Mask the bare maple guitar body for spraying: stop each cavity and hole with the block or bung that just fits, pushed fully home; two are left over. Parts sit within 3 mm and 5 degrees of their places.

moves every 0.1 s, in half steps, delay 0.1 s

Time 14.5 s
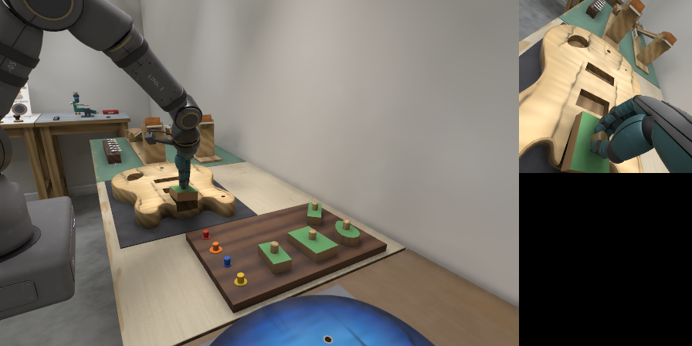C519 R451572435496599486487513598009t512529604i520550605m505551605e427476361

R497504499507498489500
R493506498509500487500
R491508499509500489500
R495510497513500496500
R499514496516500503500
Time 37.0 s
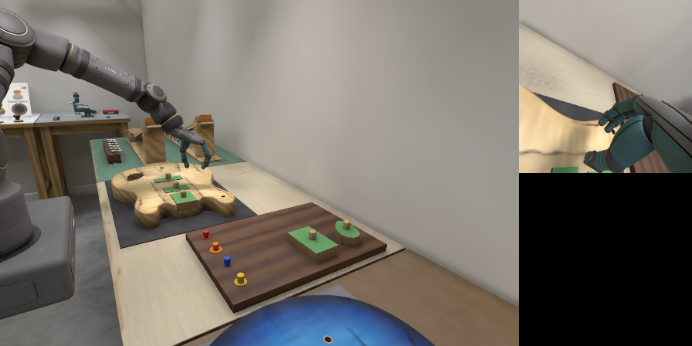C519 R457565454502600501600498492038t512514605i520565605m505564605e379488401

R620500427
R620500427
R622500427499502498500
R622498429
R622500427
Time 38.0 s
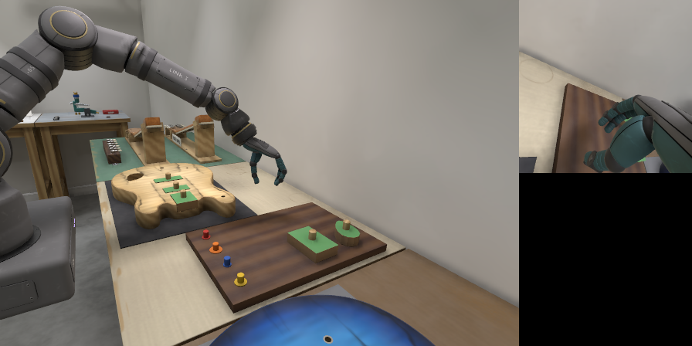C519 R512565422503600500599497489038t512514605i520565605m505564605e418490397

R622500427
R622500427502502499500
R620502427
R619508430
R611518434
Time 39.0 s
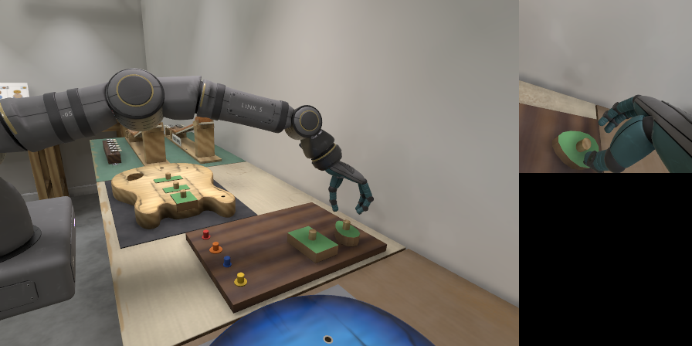C519 R551572399503600499599497488038t512514605i520565605m505564605e448515380

hold
hold
R500510500t500506500i500494500m500494500
R500520500t500512500i500489500m500489500
R500532500t500513500i500488500m500488500
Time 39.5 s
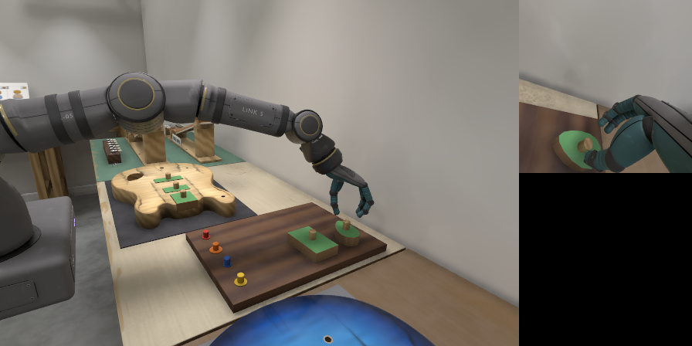C519 R552573399504600499599496488033t512517605i520562605m505561605e448515380

R500534500t500504500i500496500m500497500
R500532500t501505499i500497499m500497499
R499524498t500501500i500497500m500497500
Ri500499500m500499500
Rt500504499i500497499m500498499
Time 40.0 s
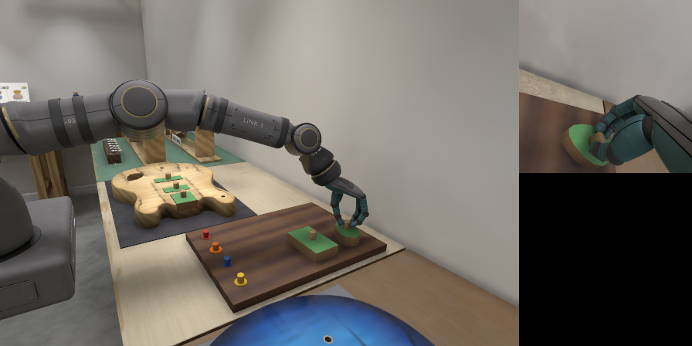C519 R552580399504600499599496488014t513526605i520552605m505552605e449519381

R500502500t501510497i499495498m500496498
Rt501511496i499494498m500495498
Rt501509497i499495499
hold
hold
R500476500
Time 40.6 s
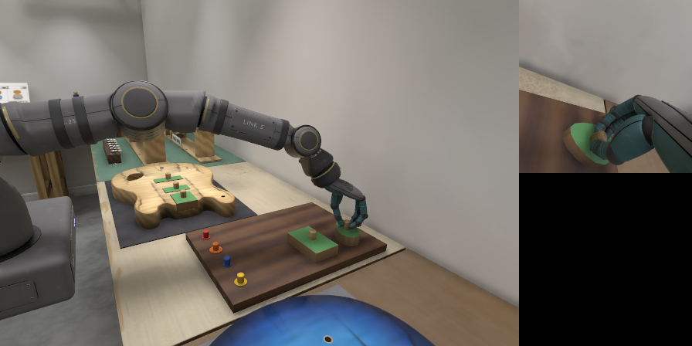C519 R552580399504600499599496488010t513529604i520551605m505550604e449519381

R496452501
R480424510500492500500
R458412519502484499500
R427420535503470501500
R403442547503458501500
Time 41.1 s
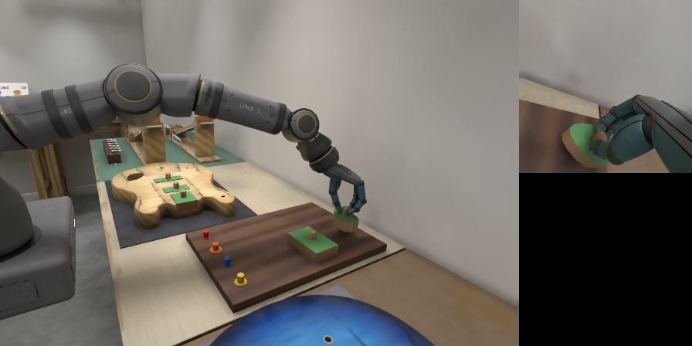C519 R548568401504600500600496494010t513529604i520551605m505551604e443504382

R386468556501446502500
R379484561501440502500
R377494561501434502500
R377498561501430504500
R377498561501426504500
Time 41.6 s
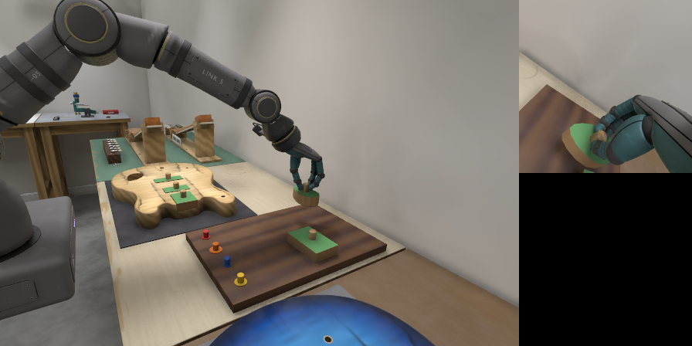C519 R523563413503600502594496534010t513529604i520551605m505551604e431483374

R379498563501424504500
R381496562503422503500
R381496562503422503500e495486449
R382496559503420503500e500492460
R384498559501420504500
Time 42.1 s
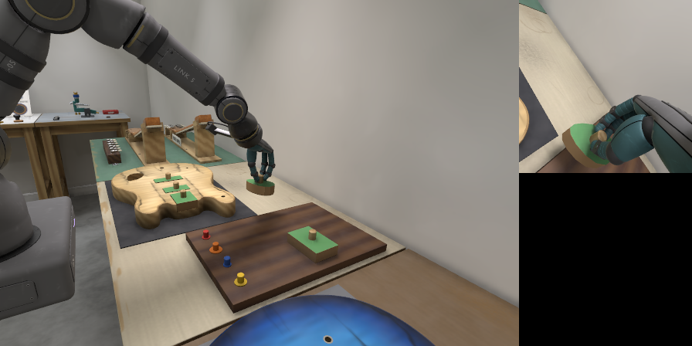C519 R497563426500600503561498579010t513529604i520551605m505551604e428477362

R388498558502420506500
R388500558502420506500
R388500558500420506500
R388498558499420504500
R388498558499420504500
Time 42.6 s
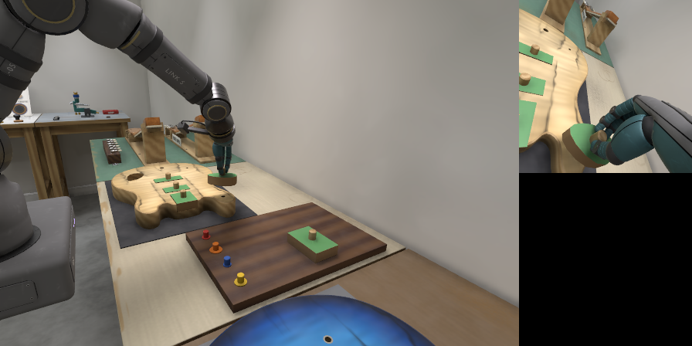C519 R472563439496600501507499600010t513529604i520551605m505551604e430479361

R386498558499420504500
R385498561499420504500
R383498561499420503500
R379500561499422503500
R379500561499424503500
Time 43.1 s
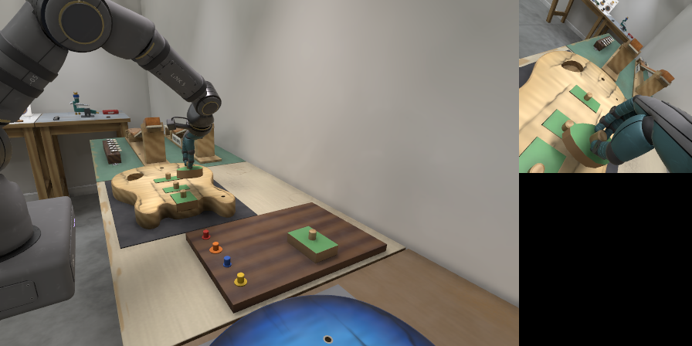C519 R450562451494600497454500589010t513529604i520551605m505551604e434483367

R379500561499428503500
R379498561498432501500
R379498561498434501500
R379498561498438501500
R379502561498444501500
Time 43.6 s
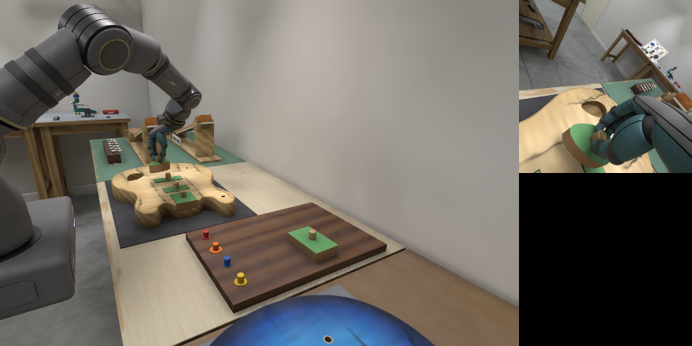C519 R423563464496600493415500553010t513529604i520551605m505551604e433491383

R384506559500450500500
R411516544500464500500
R442526528500478500500
R472522511t501507498i499494498
R490512503
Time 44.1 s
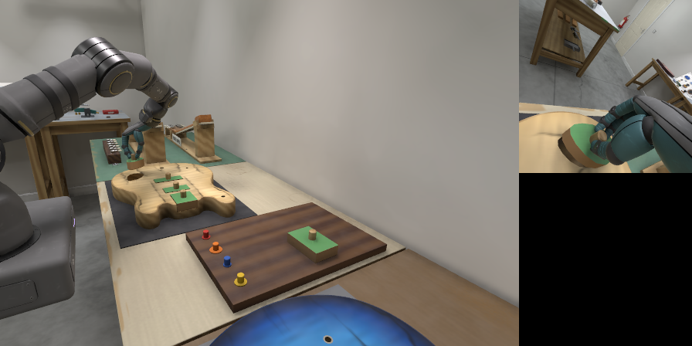C519 R401565475498600491402501522010t513529604i520551605m505551604e425501400

hold
hold
hold
R506508498499500504500
R508516498499498509500
R508522498
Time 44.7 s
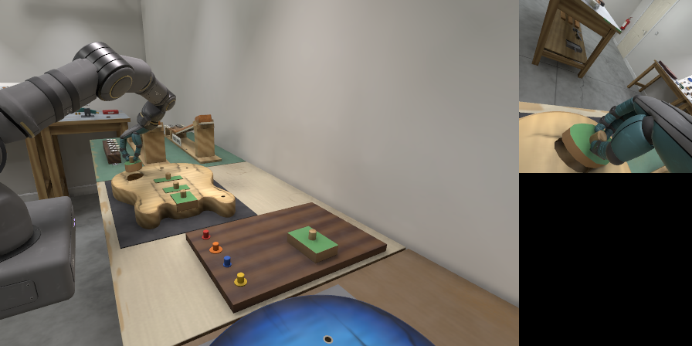C519 R400568476497600490402499521010t513529604i520551605m505550604e425504402

R504520499497500505500
R502516499
R502512499
R502510499
R501508497
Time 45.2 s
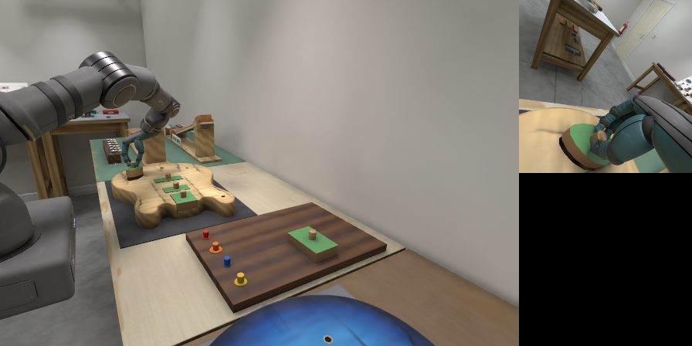C519 R401572476494599489402497520010t513529604i520551605m505550604e426507403

R500508500
R500506500
R501506502502500499500
R501504502504500501500
R501508497509500501500
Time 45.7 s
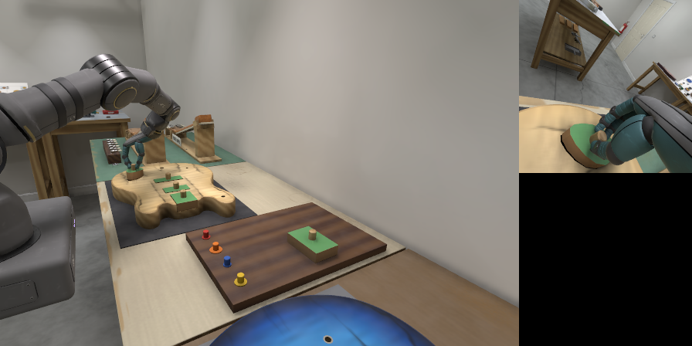C519 R401574476495599489402497520010t513529604i520551605m505550604e426508403

R502510493515500502500
R501514491515500502500
R501518491513500500500
R500520494
R501518496
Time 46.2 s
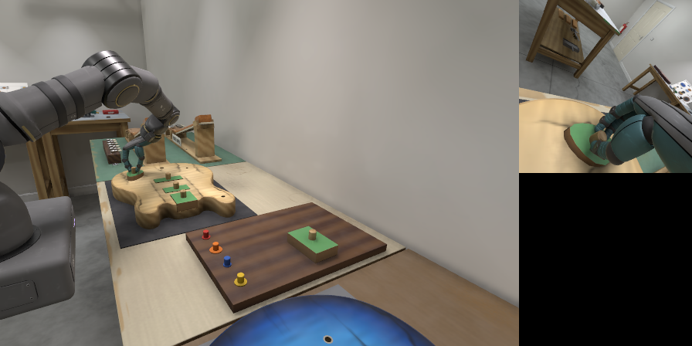C519 R401577475494600498402494520010t513529604i520550605m505550604e429506400

R501512497
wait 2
Rt500506499i499496499m500497499
R502500499t500502500i500499500m500499500
R502498499t500499500i500501500m500501500
R502492499i500501500m500501500
R501474497t500498500i500502500m500502500
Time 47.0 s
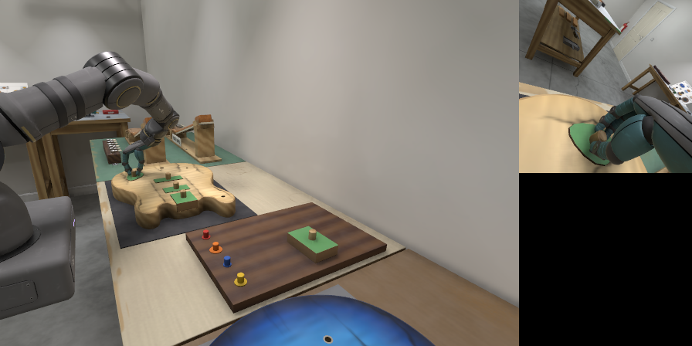C519 R401578475494600499402494520012t513527604i520552605m505551604e429507400

R506450492500502500500t500498500i500502500m500503500
R527434471502514499500t500494500i500506500m500506500
R550430445502530499500t500491500i500509500m500509500
R573446419500550500500t500492500i500508500m500508501
R585466402500564500500t500494500
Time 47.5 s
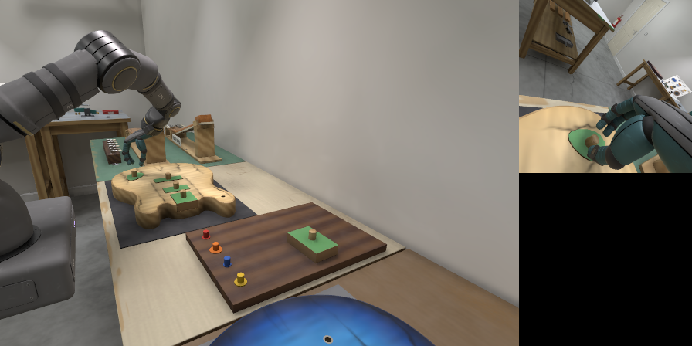C519 R406568470494600500405495530027t512520604i520559605m505559605e431498393

R589486397497574499500
R588496397497578499500m500501500
R584500401497580499500
R582502406497582499500
R580502408497582499500
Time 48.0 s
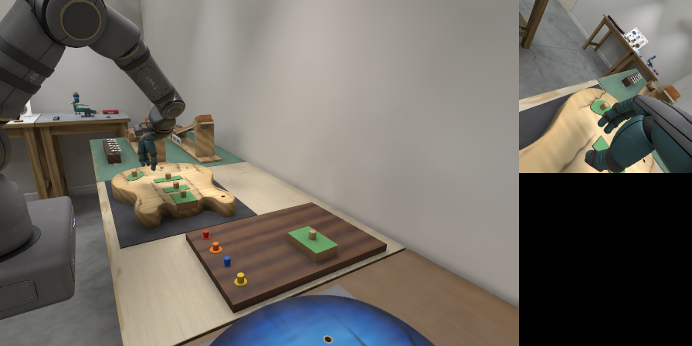C519 R426565447496600503440495580034t512516604i520562605m505562605e429478363

R579502411497582499500
R577500411497580499500
R578500413497580499500
R578500413496582499500e418466479
R579502411496582499500e415472497
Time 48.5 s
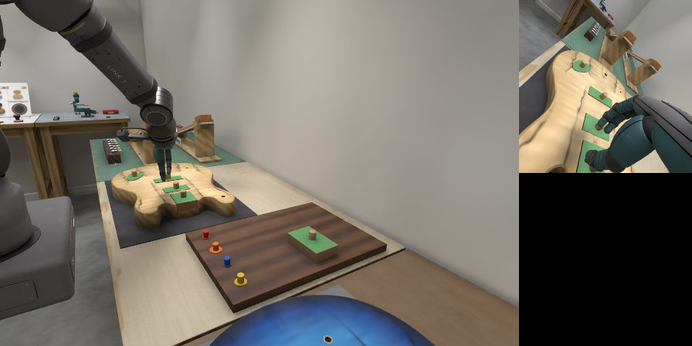C519 R443565429499600503496497600034t512516604i520562605m505563605e414469351

R581500410496582499500
R584502407497582499500
R589504403498582501500
R590512399498578501500
R589528401498574501500
